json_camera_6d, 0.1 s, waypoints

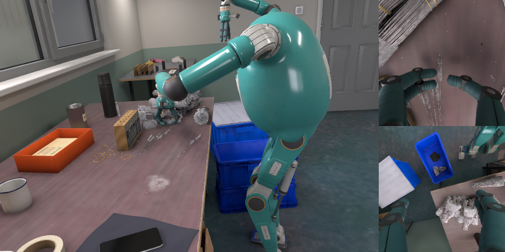R 219 -522 1726, 8 93 35, -32 36 -88, 126, tips 0 -75 146, 12 74 147, -12 74 147. L -105 -4 1422, 7 93 36, 92 8 -38, 17, tips 0 18 129, 12 -17 131, -12 -16 131. Base. Camera 1273, -8 -93 -35
{"right": {"position": [0.219, -0.522, 1.726], "rotation": [0.942, 0.039, -0.333, -0.324, 0.358, -0.876], "gripper": 0.126, "thumb": [0.000, -0.075, 0.146], "index": [0.012, 0.074, 0.147], "middle": [-0.012, 0.074, 0.147]}, "left": {"position": [-0.105, -0.004, 1.422], "rotation": [0.384, -0.363, 0.849, 0.920, 0.079, -0.383], "gripper": 0.017, "thumb": [0.000, 0.018, 0.129], "index": [0.012, -0.017, 0.131], "middle": [-0.012, -0.016, 0.131]}, "base": [0.000, 0.000, 0.000]}

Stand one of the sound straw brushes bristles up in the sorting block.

{"right": {"position": [0.219, -0.522, 1.726], "rotation": [0.942, 0.042, -0.332, -0.325, 0.356, -0.876], "gripper": 0.126, "thumb": [0.000, -0.075, 0.146], "index": [0.012, 0.074, 0.147], "middle": [-0.012, 0.074, 0.147]}, "left": {"position": [-0.106, 0.003, 1.425], "rotation": [0.383, -0.364, 0.849, 0.921, 0.079, -0.382], "gripper": 0.017, "thumb": [0.000, 0.017, 0.129], "index": [0.012, -0.017, 0.131], "middle": [-0.012, -0.017, 0.131]}, "base": [0.000, 0.000, 0.000]}
